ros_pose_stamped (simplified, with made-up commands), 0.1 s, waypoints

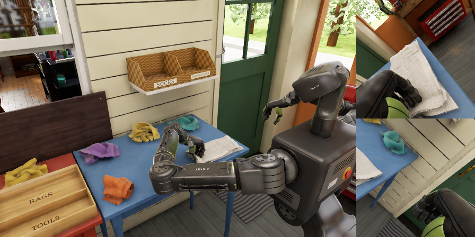R 393 -276 925, 7 3 -100, 98 18 7, 40, tips 15 19 124, 21 74 125, 4 74 125, -12 75 121, -28 76 109. L 472 145 818, 1 -11 -99, 0 99 -11, 21, tips 15 -29 125, 21 -65 126, 4 -65 126, -13 -62 122, -28 -67 110. Base. Camera -293 742 1536, 75 -48 -46, -55 -84 -2
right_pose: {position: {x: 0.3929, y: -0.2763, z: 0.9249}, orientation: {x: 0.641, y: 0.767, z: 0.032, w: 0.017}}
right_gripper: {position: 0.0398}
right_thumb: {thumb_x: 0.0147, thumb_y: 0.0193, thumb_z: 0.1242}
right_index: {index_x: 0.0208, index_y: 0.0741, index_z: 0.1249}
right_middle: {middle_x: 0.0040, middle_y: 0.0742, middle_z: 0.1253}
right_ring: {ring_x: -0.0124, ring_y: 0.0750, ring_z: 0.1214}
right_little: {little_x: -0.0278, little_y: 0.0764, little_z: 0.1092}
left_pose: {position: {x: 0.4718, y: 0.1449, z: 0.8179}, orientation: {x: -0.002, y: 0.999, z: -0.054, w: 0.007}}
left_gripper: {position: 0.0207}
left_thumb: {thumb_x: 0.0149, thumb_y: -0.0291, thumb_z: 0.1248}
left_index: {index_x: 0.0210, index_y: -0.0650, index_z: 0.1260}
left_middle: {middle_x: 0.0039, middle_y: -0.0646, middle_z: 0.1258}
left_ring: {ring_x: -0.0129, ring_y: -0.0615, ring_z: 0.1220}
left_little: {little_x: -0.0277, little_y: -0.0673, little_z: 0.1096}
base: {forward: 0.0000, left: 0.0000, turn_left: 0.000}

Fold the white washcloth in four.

right_pose: {position: {x: 0.3932, y: -0.2753, z: 0.9250}, orientation: {x: 0.641, y: 0.767, z: 0.032, w: 0.017}}
right_gripper: {position: 0.0400}
right_thumb: {thumb_x: 0.0149, thumb_y: 0.0189, thumb_z: 0.1242}
right_index: {index_x: 0.0209, index_y: 0.0735, index_z: 0.1248}
right_middle: {middle_x: 0.0040, middle_y: 0.0737, middle_z: 0.1253}
right_ring: {ring_x: -0.0123, ring_y: 0.0751, ring_z: 0.1214}
right_little: {little_x: -0.0277, little_y: 0.0760, little_z: 0.1092}
left_pose: {position: {x: 0.4714, y: 0.1461, z: 0.8141}, orientation: {x: -0.008, y: 0.999, z: -0.053, w: 0.008}}
left_gripper: {position: 0.0054}
left_thumb: {thumb_x: 0.0150, thumb_y: -0.0368, thumb_z: 0.1238}
left_index: {index_x: 0.0211, index_y: -0.0551, index_z: 0.1252}
left_middle: {middle_x: 0.0039, middle_y: -0.0569, middle_z: 0.1248}
left_ring: {ring_x: -0.0130, ring_y: -0.0535, ring_z: 0.1221}
left_little: {little_x: -0.0277, little_y: -0.0593, little_z: 0.1096}
base: {forward: 0.0000, left: 0.0005, turn_left: 0.000}
